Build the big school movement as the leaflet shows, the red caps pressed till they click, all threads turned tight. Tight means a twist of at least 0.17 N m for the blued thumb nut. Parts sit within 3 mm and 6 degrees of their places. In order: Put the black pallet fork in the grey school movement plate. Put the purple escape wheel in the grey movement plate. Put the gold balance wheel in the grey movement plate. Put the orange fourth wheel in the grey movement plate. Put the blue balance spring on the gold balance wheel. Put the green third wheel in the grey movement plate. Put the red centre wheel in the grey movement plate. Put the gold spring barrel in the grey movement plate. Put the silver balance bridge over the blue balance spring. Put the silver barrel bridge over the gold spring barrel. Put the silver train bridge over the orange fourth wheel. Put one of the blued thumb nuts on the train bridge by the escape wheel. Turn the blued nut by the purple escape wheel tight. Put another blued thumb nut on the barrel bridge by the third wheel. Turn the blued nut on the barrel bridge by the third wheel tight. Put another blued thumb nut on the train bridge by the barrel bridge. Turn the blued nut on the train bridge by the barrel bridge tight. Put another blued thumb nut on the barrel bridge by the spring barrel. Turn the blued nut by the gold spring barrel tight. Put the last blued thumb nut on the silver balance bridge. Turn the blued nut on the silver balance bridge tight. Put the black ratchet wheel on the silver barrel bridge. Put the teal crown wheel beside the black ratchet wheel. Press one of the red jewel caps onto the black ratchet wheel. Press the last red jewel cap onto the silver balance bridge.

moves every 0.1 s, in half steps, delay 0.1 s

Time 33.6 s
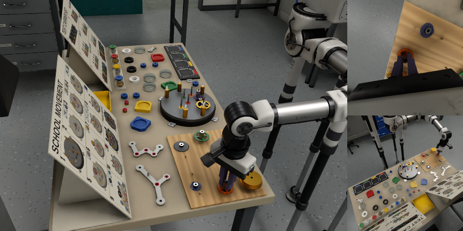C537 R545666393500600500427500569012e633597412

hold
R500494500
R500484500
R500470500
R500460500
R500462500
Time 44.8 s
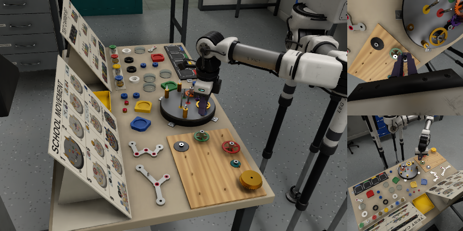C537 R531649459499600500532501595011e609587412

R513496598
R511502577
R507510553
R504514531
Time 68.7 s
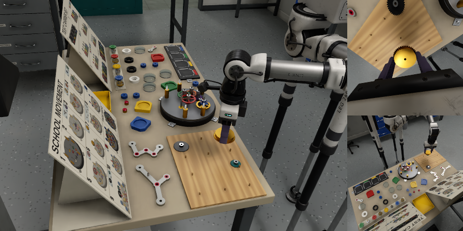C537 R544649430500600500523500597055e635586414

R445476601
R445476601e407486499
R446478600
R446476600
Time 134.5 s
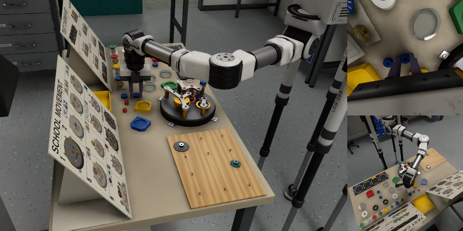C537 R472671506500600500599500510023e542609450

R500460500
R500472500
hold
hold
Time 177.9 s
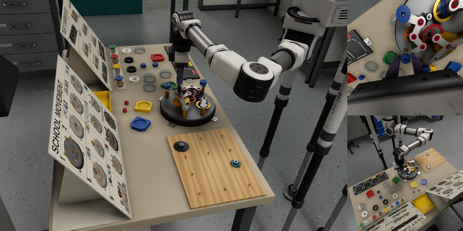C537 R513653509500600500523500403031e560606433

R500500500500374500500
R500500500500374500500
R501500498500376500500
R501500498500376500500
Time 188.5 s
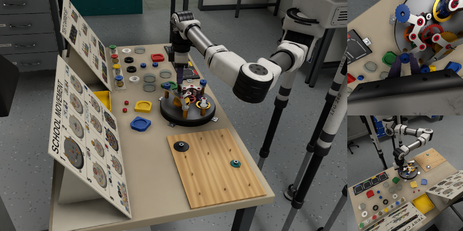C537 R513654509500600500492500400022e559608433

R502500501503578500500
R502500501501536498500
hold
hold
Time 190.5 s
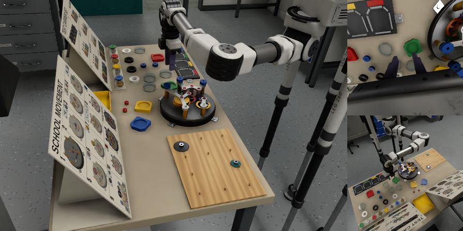C537 R503652535500600500544500410037e541603452

R474520563499390502500
R474520563500390500500
R473522565500390500500
R472522566500390500500
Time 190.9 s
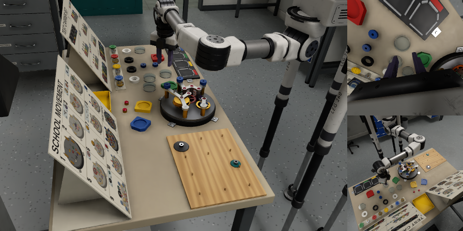C537 R497656547501600500594499465037e534601463

R471522571499390502500
R470526575500392503500e474514573
R467528578500398503500
R472528569500418500500
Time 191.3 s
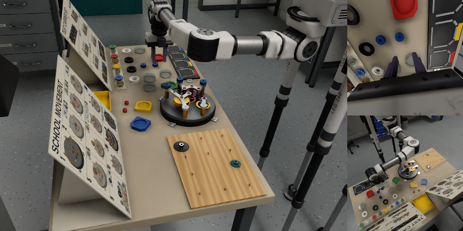C537 R491661562500600500592500538037e528602477

R477522556500442500500
R487512533502468501500
R495504514
hold
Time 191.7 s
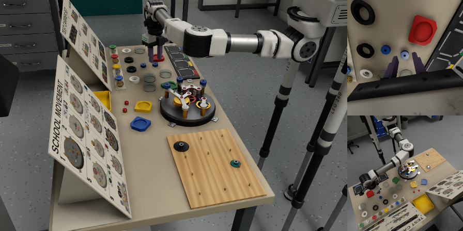C537 R487665571500600500573500568037e525605489

hold
R500508497
R498518496
R499528494
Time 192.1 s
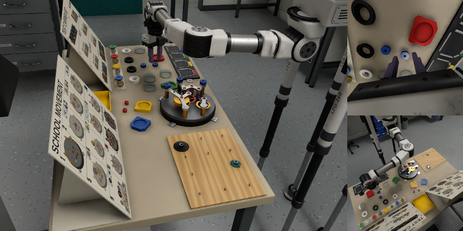C537 R487666571500600500573500568037e525605489

R500530497
R502522501
R500512503
R500504500
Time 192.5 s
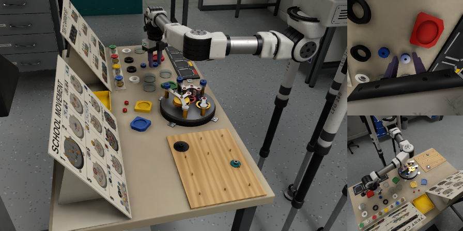C537 R487671571500600500573500568037e525608489

hold
R500500500500500500463
R500500500
hold
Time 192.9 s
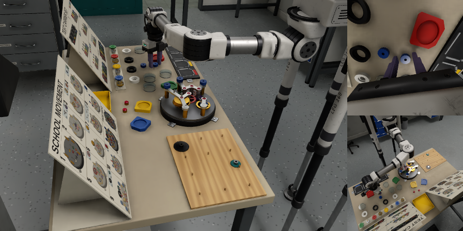C537 R487671571500600500573500568035e525608489

hold
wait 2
R500498500
R500490500
R500478500
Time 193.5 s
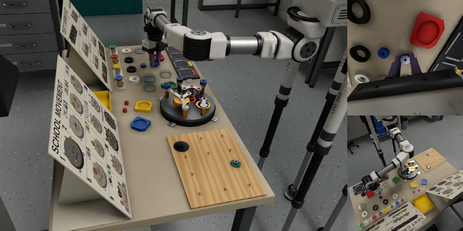C537 R487671571500600500573500568024e525608489

R500464500
R500460500
R500470500
hold
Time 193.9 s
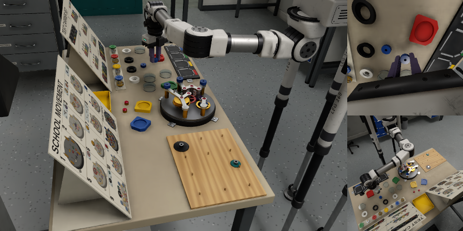C537 R487664571500600500573500568024e525605489

hold
hold
R510490470500484500500
R518478438500468500500
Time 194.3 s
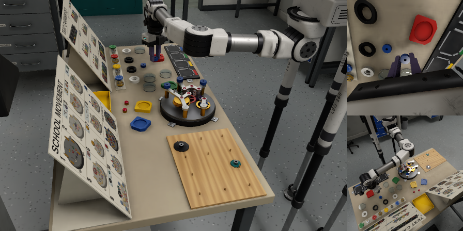C537 R487664570500600500573500569024e525604489

R525468408500448500500
R528468398498434499500
R532470393498422499500
R531470390498414499500e547484400
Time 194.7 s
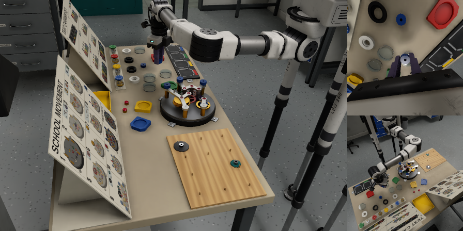C537 R492658552499600500542500591024e530600473

R531470390500408497500e552482406
R530470392500402497500
R530470392498396499500
R530470392498394499500
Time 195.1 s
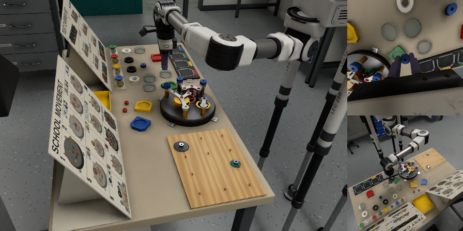C537 R499651528500600500470500595024e544594450

R531474390500392497500
R531476390500394497500e583476425
R531482390498394499500e590476428
R530488389498398499500e592480437
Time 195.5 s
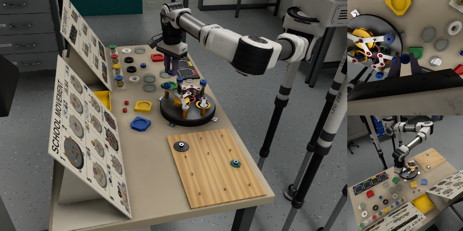C537 R505647509500600500419500559024e557590438

R531492388498402499500
R531494388498408499500
R531498390500416500500
R530502395500426500500
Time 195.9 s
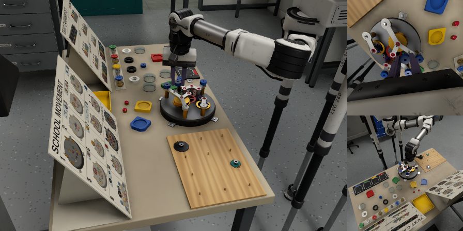C537 R512645487500600500400500496024e576586427

R525508408500444500500
R520512427498460499500e556506480
R514518453498474499500
R508518470500484500500
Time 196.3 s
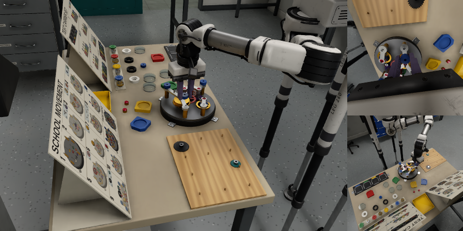C537 R517647470500600500408500460024e592585421

R504512485
R501504496500498500500
hold
hold
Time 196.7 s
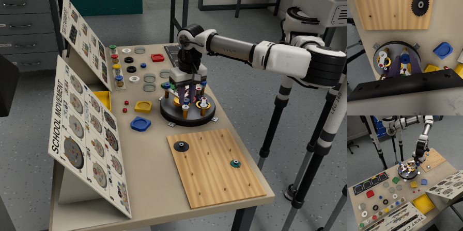C537 R518649468500600500410500455024e595586420

R500500500
hold
R502504501
R502508501
R500510500
R500510500
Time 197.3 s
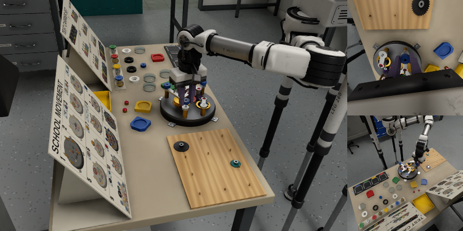C537 R518650468500600500410500456024e595587420

R500510500
R502510501
R500510500
R500506500500508500500
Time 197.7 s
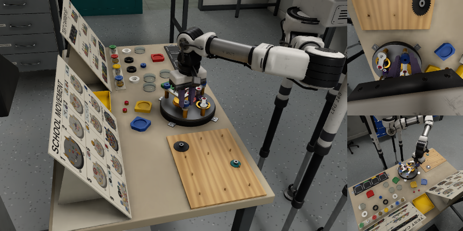C537 R518652468500600500410500456024e594587420

R498504499500522500500
R498504499500552500500
R497504500500590500500
R497504500500616500500
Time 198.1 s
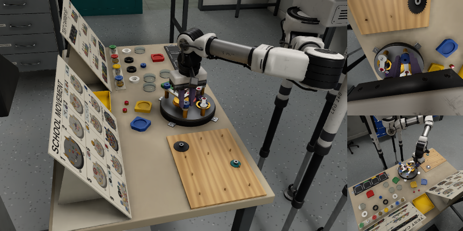C537 R518652468500600500404500470024e594588419

R497504500502624501500
R497504500502626501500e496534495
R497504500502626501500
R499504502502626501500
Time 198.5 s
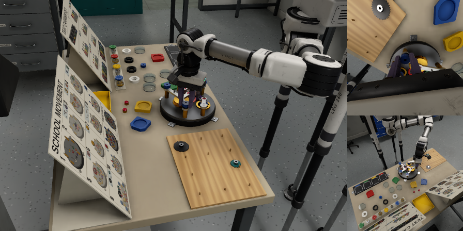C537 R518653468500600500413500549024e593593418

R499504502502626501500
R499504502502628501500
R499504502502628501500
R499504502502626501500
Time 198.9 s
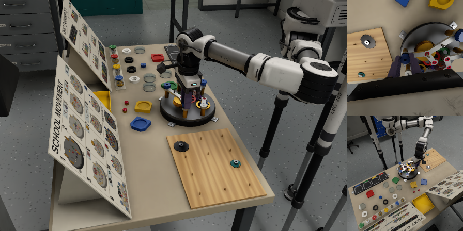C537 R518653468500600499491501600024e593598418

R499504502502626501500
R499504502502626501500e496530499
R499504502502628501500
R499504502502628501500
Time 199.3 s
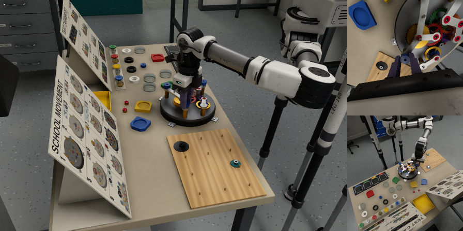C537 R518653468500600499561501579024e592601418

R499504502503626500500
R499504502503626500500
R500504500502626501500
R500504500502626501500
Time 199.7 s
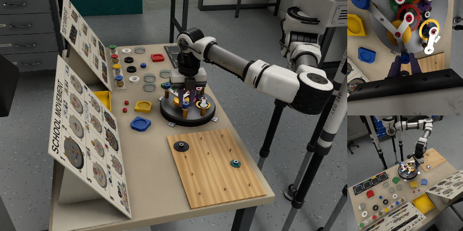C537 R518653468500600500600500505024e592605417

R500504500502626501500
R500504500502628501500
R500504500502628501500
R498504499502626501500
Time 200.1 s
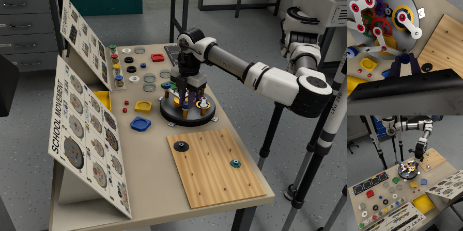C537 R518653468500600500569500428024e592607417

R497504500502626501500
R497504500502602501500
R497504500502556501500
hold
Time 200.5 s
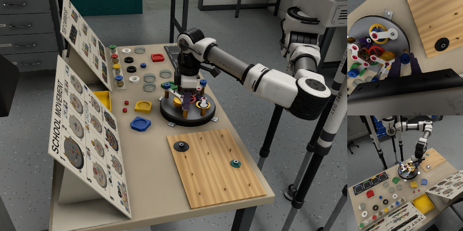C537 R518653468500600500495500400024e592609417

hold
hold
R499504502502500501510
R499504502502500501507e499512502
hold
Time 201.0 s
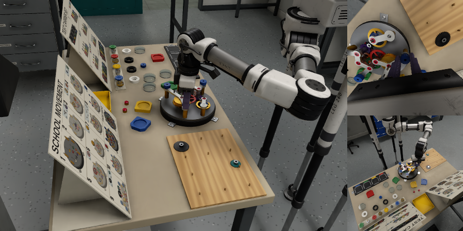C537 R518653468500600500488500401024e592609417

hold
R500500500500476500500
R500498500500432500500
R499500502500396500500
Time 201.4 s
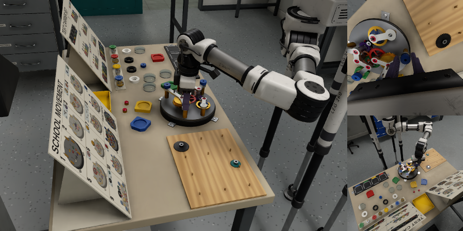C537 R518653468500600500498500400031e592610417

R499500502500382500500
R499500502498382499500
R500500500498380499500
R500500500500380500500
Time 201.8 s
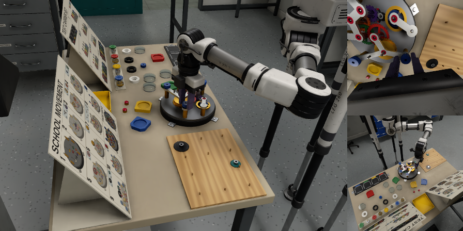C537 R518653468500600500570500428031e592607417

R500500500500380500500e504498498
R497500500500380500500
R497500500501380498500
R498500499500380500500
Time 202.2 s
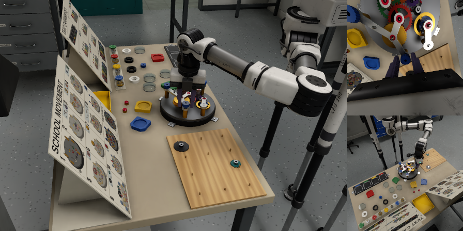C537 R518653468500600500600500503031e592606417

R500500500500382500500
R500500500500382500500
R498500499500380500500
R500500497500380500500
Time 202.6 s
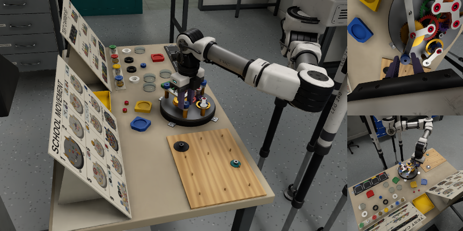C537 R518653468500600500566500575031e592602418

R501500498500380497500
R501500498500380500500e500488503
R498500499500380500500
R500500497500380500500
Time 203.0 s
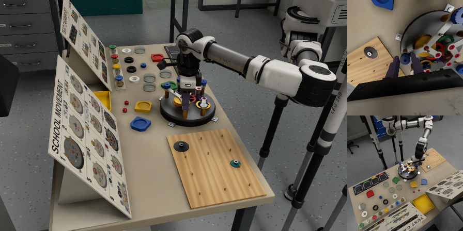C537 R518653468500600500489500599031e593599418

R501500498500380497500
R501500498498380499500
R500500500498382499500
R501500498500382500500e503484502
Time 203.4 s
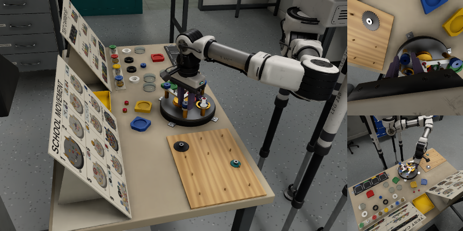C537 R518653468500600500414500551031e593593418

R503500500500380500500
R503500500500404500469
R500500500500448500500
R500500500
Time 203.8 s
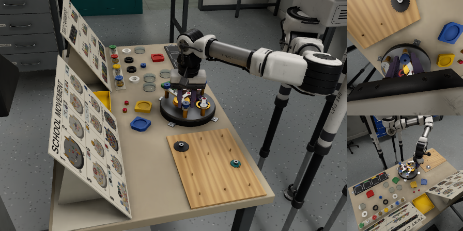C537 R518653468500600500400500492031e594591419

hold
hold
hold
R499500502500526500500
R497500500500572500500
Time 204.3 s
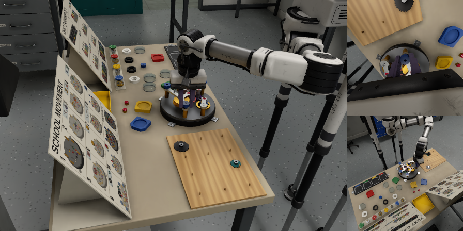C537 R518653468500600500400500491023e594591419

R497500500500610500500
R497500500502624501500
R497500500502626501500e495530496
R499500502502626501500
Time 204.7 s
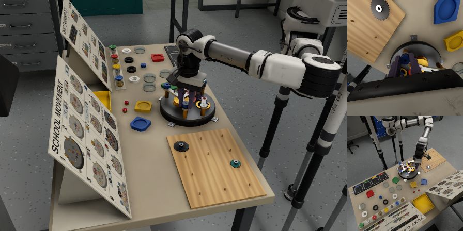C537 R518653468501600500413500550023e593594418

R499500502502626501500
R499500502502626501500
R499500502502626501500
R499500502502626501500
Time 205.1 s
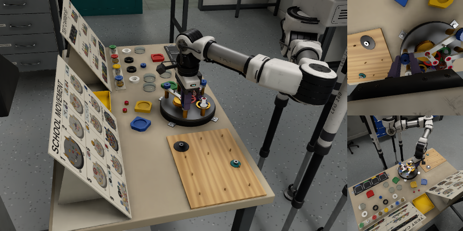C537 R518653468501600499482501598023e592598418

R499500502502626501500
R499500502502624501500e500528497
R499500502502624501500
R499500502502626501500
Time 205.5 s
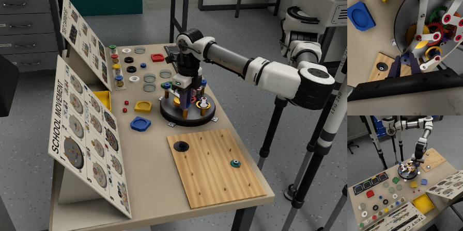C537 R518653468500600499563501578023e592602418

R499500502502626501500
R500500500502626501500
R500500500502626501500
R500500500502626501500
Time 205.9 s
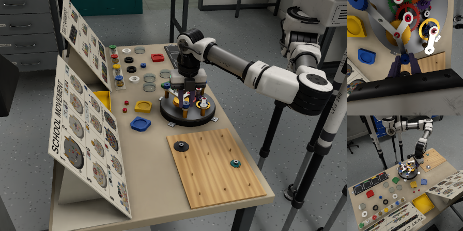C537 R518653468500600500600500492023e592606417

R500500500502624501500
R500500500502624501500
R498500499500626503500
R498500499500626503500e497516500
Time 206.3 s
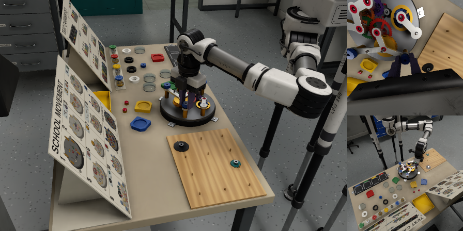C537 R518653468500600500559500419023e592608417

R497500500502600501500
R497500500500554500500
hold
hold
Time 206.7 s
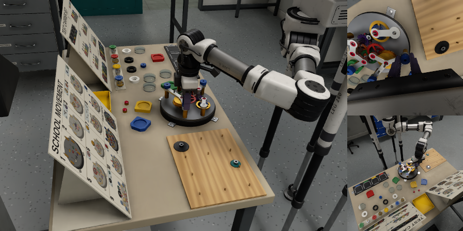C537 R518653468500600500508500400023e592609417

hold
R499500502500500500510
R499500502500500500509
hold
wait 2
